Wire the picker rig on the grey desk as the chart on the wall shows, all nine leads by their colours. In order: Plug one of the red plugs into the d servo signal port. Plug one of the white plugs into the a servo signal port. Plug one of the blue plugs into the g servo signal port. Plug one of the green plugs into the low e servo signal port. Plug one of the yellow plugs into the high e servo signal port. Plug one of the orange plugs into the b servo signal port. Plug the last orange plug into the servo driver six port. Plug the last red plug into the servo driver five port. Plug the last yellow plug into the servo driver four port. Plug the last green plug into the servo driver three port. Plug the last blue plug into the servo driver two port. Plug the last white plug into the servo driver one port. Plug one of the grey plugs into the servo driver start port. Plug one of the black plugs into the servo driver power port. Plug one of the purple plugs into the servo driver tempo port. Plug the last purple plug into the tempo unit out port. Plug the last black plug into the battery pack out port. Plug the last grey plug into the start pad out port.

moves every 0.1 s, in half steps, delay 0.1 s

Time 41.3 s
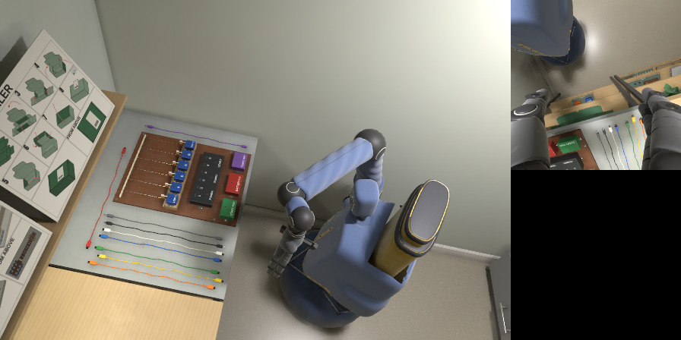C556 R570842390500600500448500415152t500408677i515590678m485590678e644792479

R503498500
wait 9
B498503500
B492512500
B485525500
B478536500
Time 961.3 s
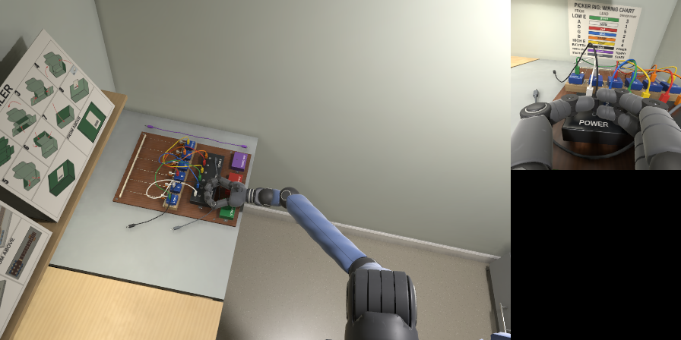C556 R492873466403518515515497599003t500486659i515510661m485513662e635825363

R501510499493500502500
R503510497497500506500
R504510496500500508500
R504510496500500511500
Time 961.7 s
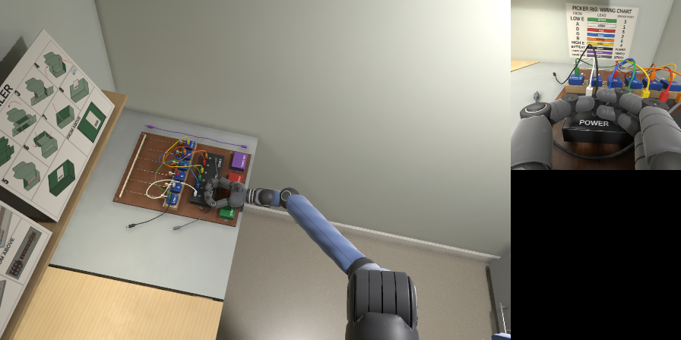C556 R493873466402515515515500599003t500486659i515510661m485513662e634826362

R504510496500500511500
hold
hold
R501508499493500499500
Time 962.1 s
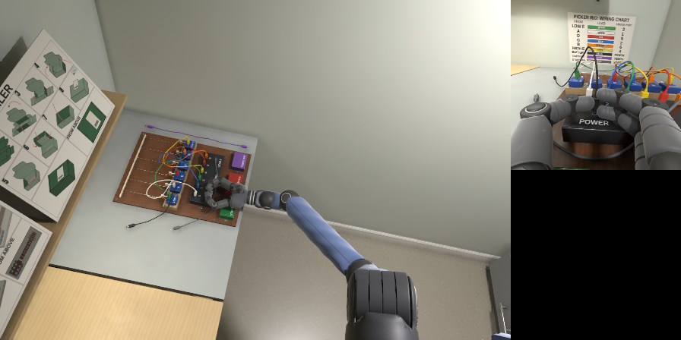C556 R493873466402510515515499599003t500486659i515510661m485513662e633826362

R501508499489500498500
R500508497491500495500
R500508497494502492500
R500508497494502489500
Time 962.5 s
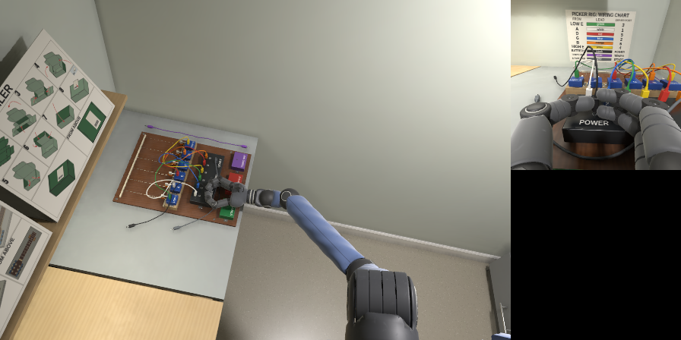C556 R493873466402515515516503599003t500486659i515510661m485513662e633826362

R500508497494500489500
hold
hold
hold
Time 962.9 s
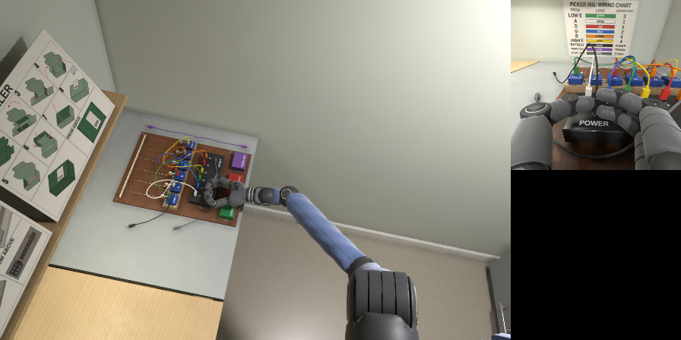C556 R493873466403520515516504599003t500486659i515510661m485513662e634825363

R501506496504500504500
R503502494510500507500
R503500494512500508500
R501496496509498508500
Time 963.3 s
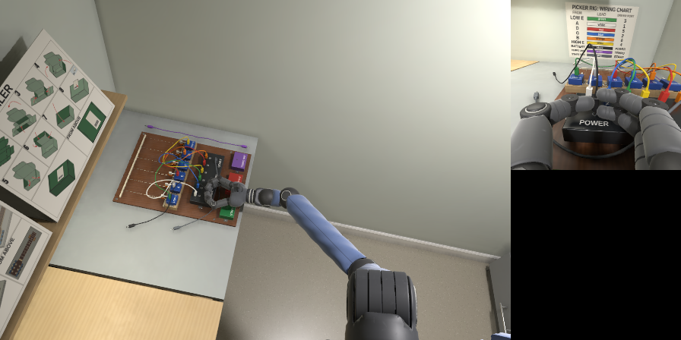C556 R493873466403516516516498599003t500486659i515510661m485513662e634826362

R501494496506498505500
hold
hold
R501494496
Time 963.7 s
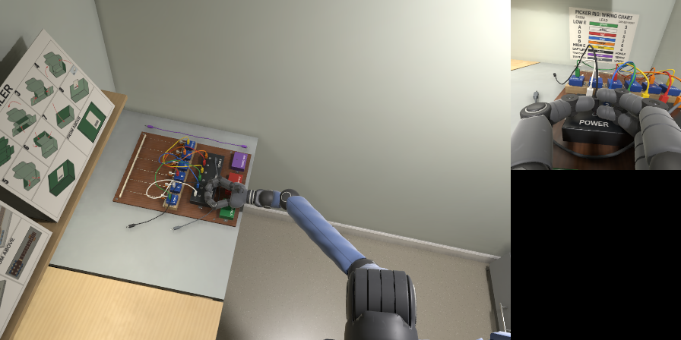C556 R493873465402513515515496599003t500486659i515510661m485513662e634826362

R500496494
hold
hold
R501498499
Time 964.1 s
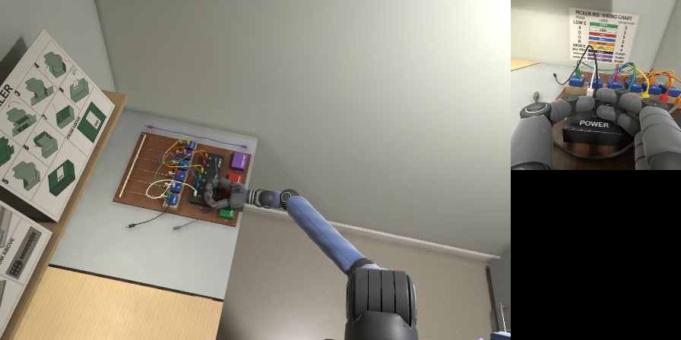C556 R493872465402513515515496599003t500486659i515510661m485513662e634826362

R501498501
R501498501
hold
hold
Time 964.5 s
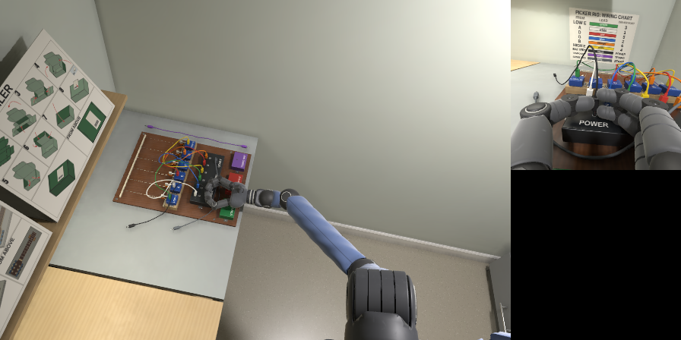C556 R493872466402513515515496599003t500486660i515510661m485513662e634826362

hold
R500496497
R497498497
R496498499
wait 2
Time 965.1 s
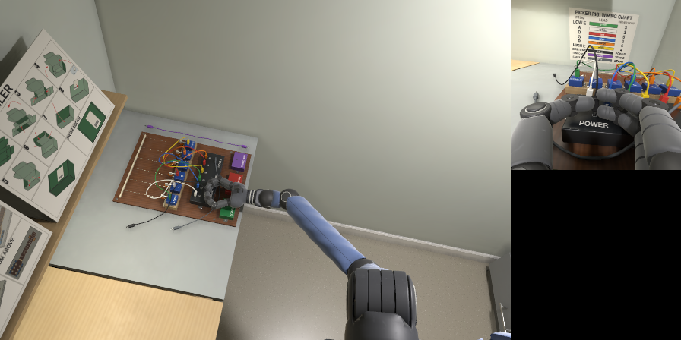C556 R493872466402513515515496599003t500486659i515510661m485513662e634826362

R503496497
R506496497
R506498497
hold
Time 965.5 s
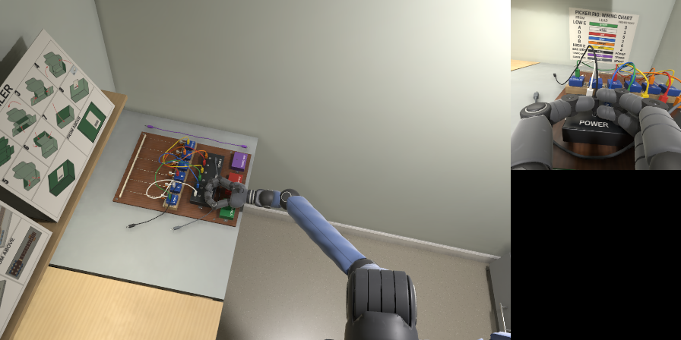C556 R493872465402513515515496599003t500486660i515510661m485513662e634826362

hold
R501498499497500497500t500519487i500485490m500482489
R499498499496502496500
R499500499496502496500
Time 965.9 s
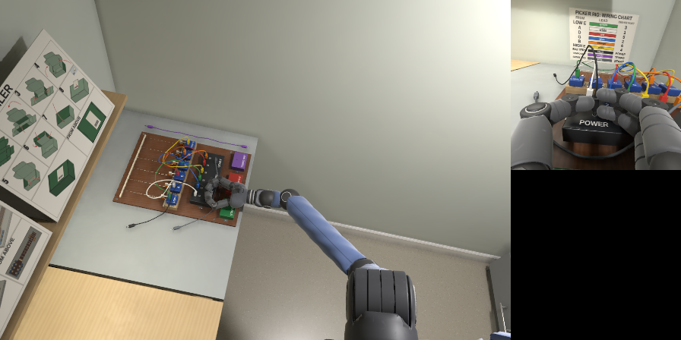C556 R493872466402514515515497599003t500486660i515510661m485513662e634826362

R500500497
R500502497
R500504497
hold
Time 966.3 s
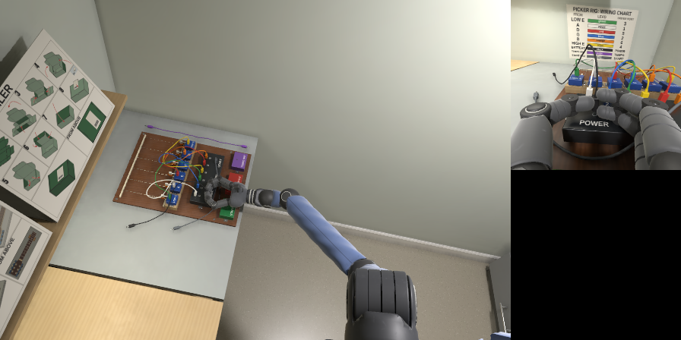C556 R493873466403516516516498599003t500486659i515510661m485513662e634826362

hold
R501506496
R501508496
R501512496
R501514496
R501516496
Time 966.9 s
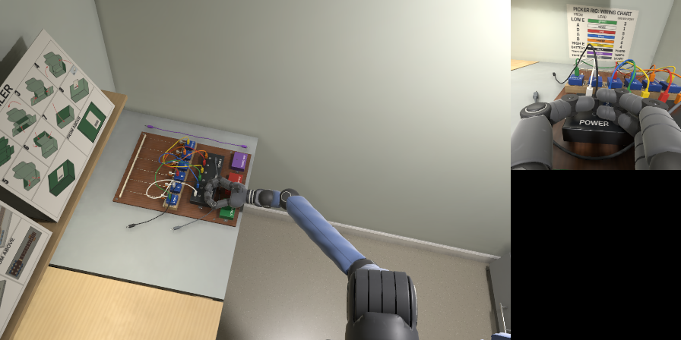C556 R493873466402516516516498599003t500486659i515510661m485513662e634826362

R501518496
hold
hold
R503518494504498498500
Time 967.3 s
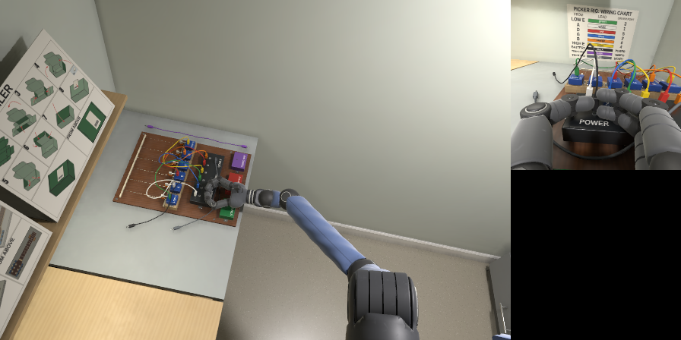C556 R493873466402516516516498599003t500486659i515510661m485513662e634826362

R501518493510498498500
hold
R503518494501500499500
hold
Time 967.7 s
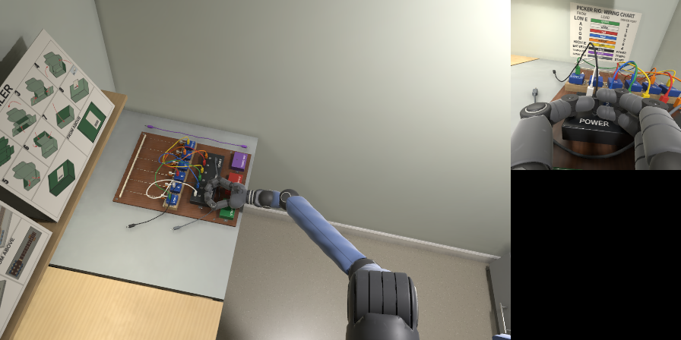C556 R493873465403516516515492599003t500486659i515510661m485513662e634825363

hold
R501516496500500500500
R501516496500500497500
R501516496500500492500
R500518494501500490500
R500518494505500494500
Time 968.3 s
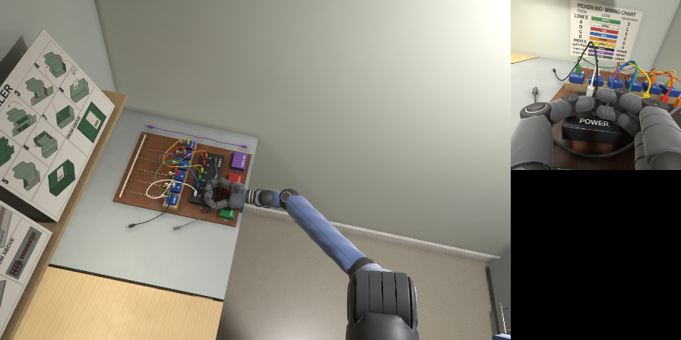C556 R492873465403519516514491599003t500486659i515510661m485513662e636825363

R501518493507500501500
R503518494505500507500
R503518494502500507500
hold
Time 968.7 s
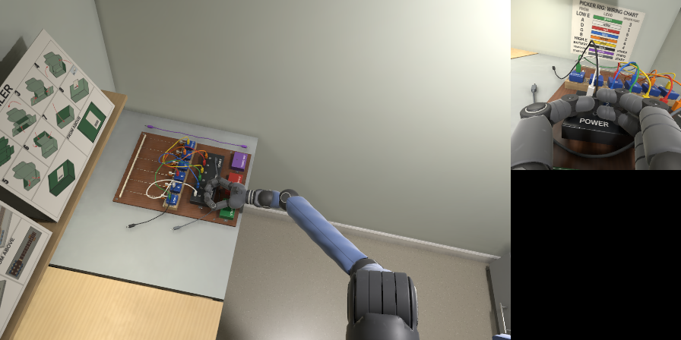C556 R492873465403516516514487598003t500486659i515510661m485513661e635825362

hold
R503516497494504500500
R503516497489508500500
R503516497490512502500
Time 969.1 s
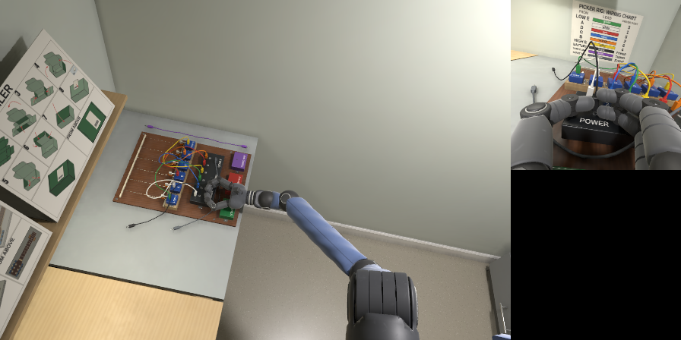C556 R493873465403516518516489598003t500486659i515510661m485513662e635826360

R501516496493512502500
R501516496497508500500
hold
hold
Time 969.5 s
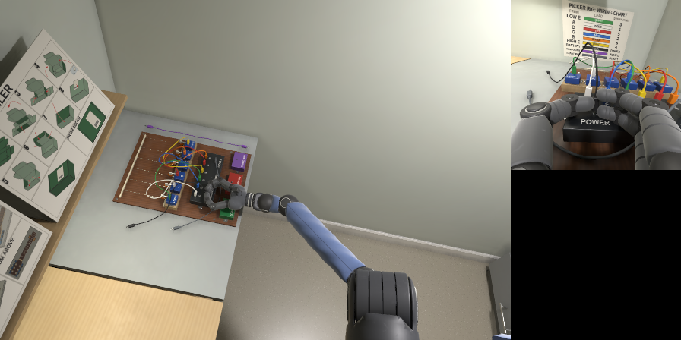C556 R493873465404516523523493597003t500486659i515510661m485513662e634829356

R501516496497512500500
R501516496497520500500
hold
R501516496500506500500
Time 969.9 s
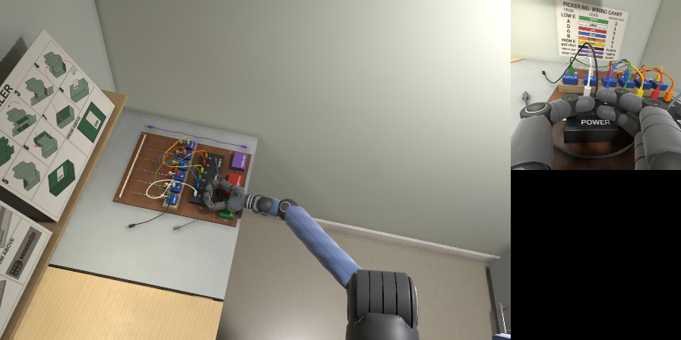C556 R493873465406516530529493595003t500486659i515510661m485513662e633831350

hold
hold
hold
R501514496499510499500
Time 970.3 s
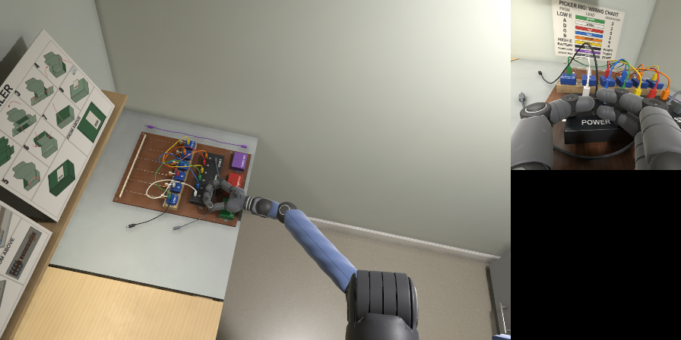C556 R493873465407516532531493595003t500486659i515510661m485513662e632832348

R500516494499518499500
R501516493500516500500
hold
R501516496
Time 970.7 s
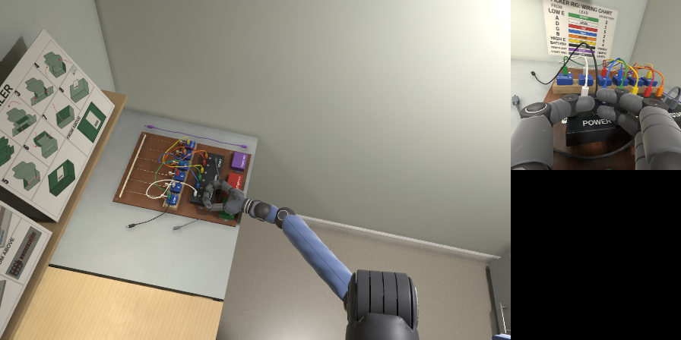C556 R493873465410516540539493592003t500486659i515510661m485513662e630835341

hold
hold
R501516496501496499500
R503518494506492497500
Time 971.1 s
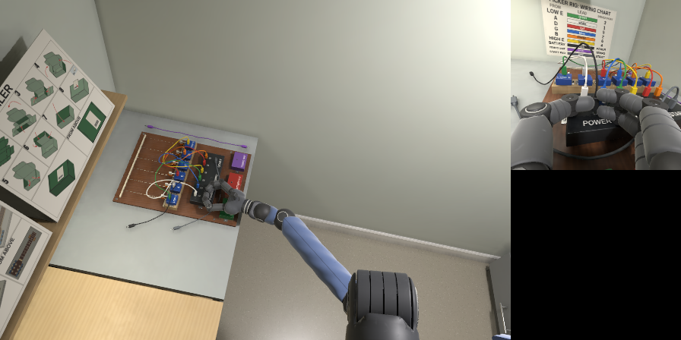C556 R493873466409516539539492592003t500486659i515510661m485513662e630834342

R503518494507486495500
R501518496506482497500
R501518496501480499500
R501518496499480499500
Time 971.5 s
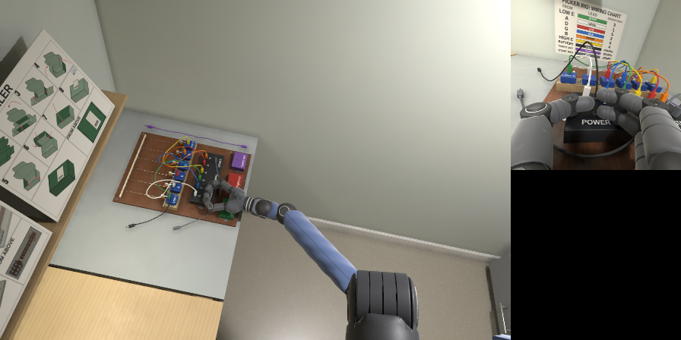C556 R493874465406515530528487595003t500486659i515510661m485513661e633831351

R501518496499480499500
R501518496497482500500
R501518496497488500500
hold
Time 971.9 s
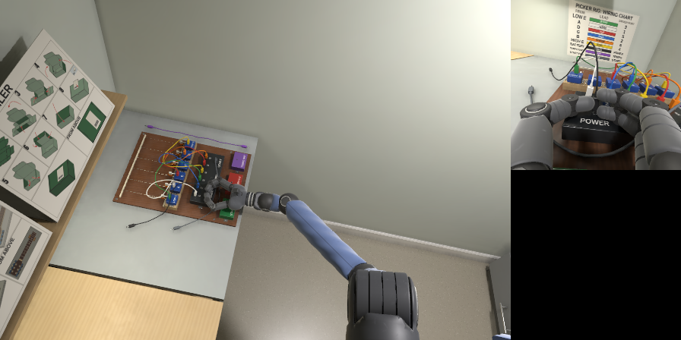C556 R493874465403515519517488598003t500486659i515510661m485513661e635826360

hold
R501512496496504499500
R500504497494506500500
R500500497494504500500
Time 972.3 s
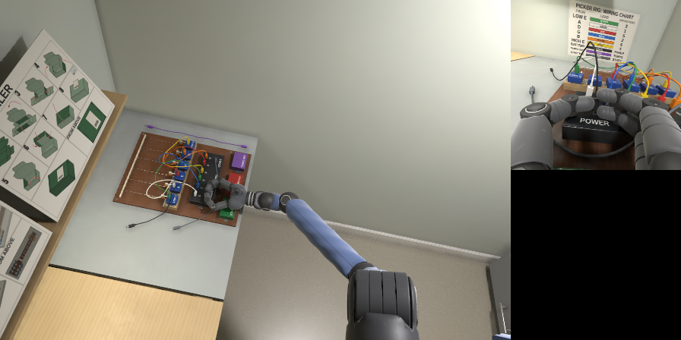C556 R493873465403516520519490598003t500486659i515510660m485513661e635827359

R500496497497502500500
R500494497
hold
hold
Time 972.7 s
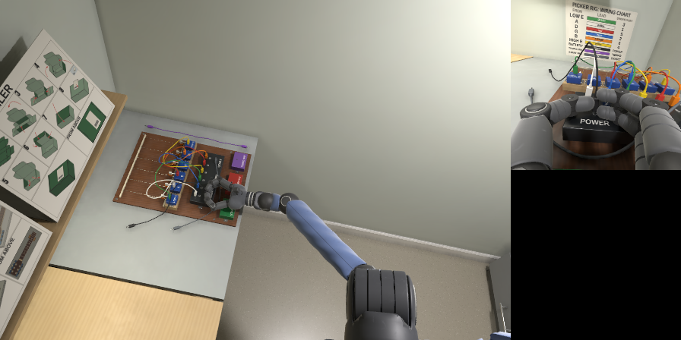C556 R493873465404516521520491598003t500486659i515510660m485513661e635828358

hold
hold
R500494497
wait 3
R500496497t500520486i500484490m500481489
Rt500514490i500489493m500486492
Rt500503496i500500497m500497496
Rt500495499i500507499m500504498
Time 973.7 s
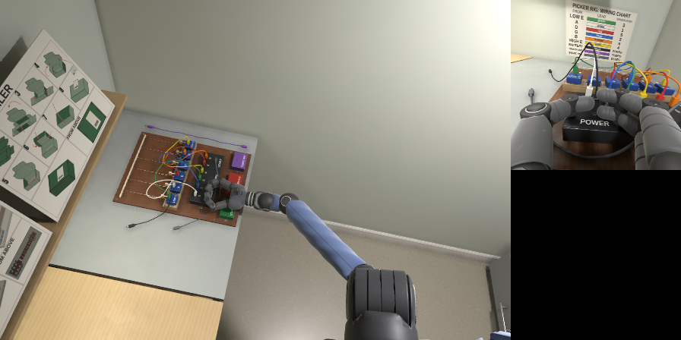C556 R493873465403516521520491598003t500486659i515510660m485513661e635828357

Rt500494500i500508500m500505499
Rt500494500i500508501m500505499
Rt500497501i500503501m500503500
Rm500501500
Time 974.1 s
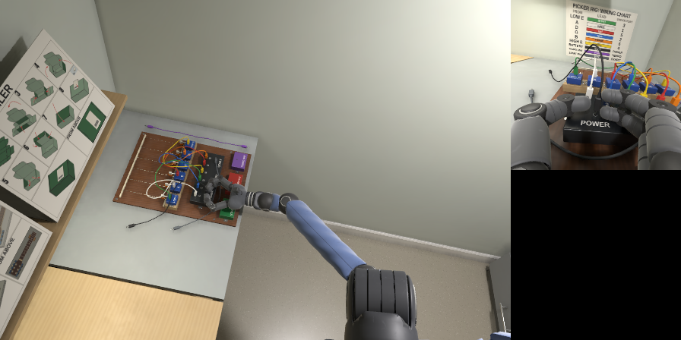C556 R492873465403516521520491598016t500480658i515518660m485518660e635828357

hold
R501492499t500501500
R501486499m500499500
hold
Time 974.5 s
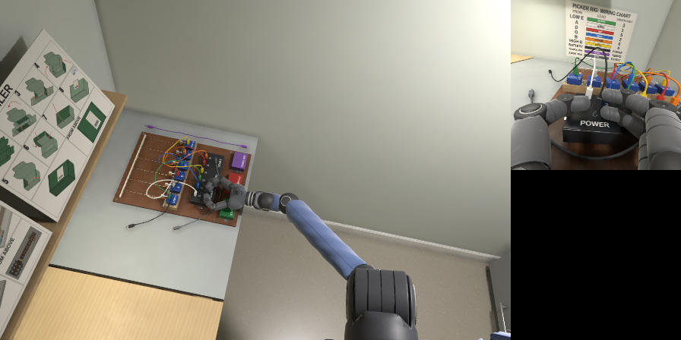C556 R492872465404516521520491598016t500480659i515518660m485519660e635827357

R501492499
hold
R501496499t500505500i500495500m500495500
hold
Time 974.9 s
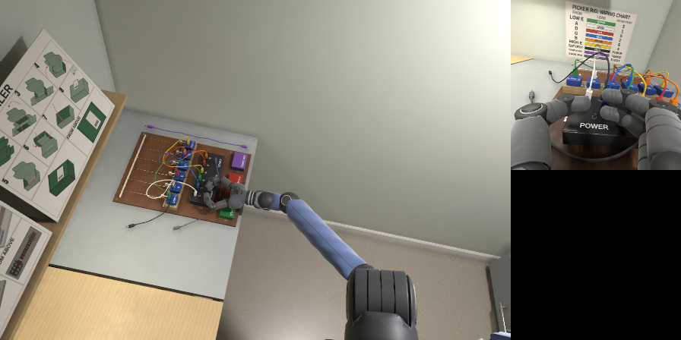C556 R493871465404516521520491598013t500482659i515517660m485517660e635827357

Ri500495500m500495500
Rt500504500i500495500m500495500
Ri500495500m500495500
Rt500499500i500495500m500499500
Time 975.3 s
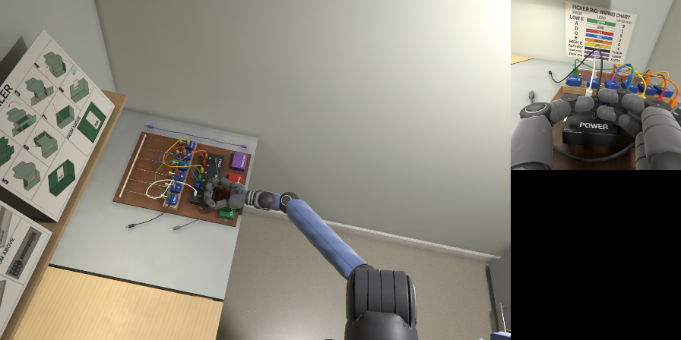C556 R493871465404516521520491598003t500486660i515511660m485513661e635827357

Ri500495500m500500499
Ri500495500
Ri500495499
Rt500508496i500496497m500493497
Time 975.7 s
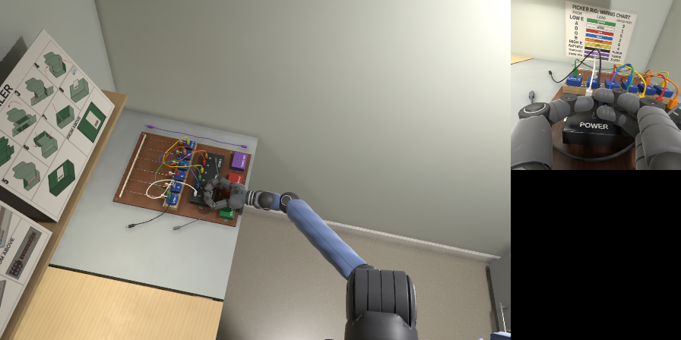C556 R493871465404516521520491598002t500485659i515505660m485513660e635827357

Rt500515491i500491494m500488494
Rt500520487i500488491m500483490
Rm500481489
Ri500491495
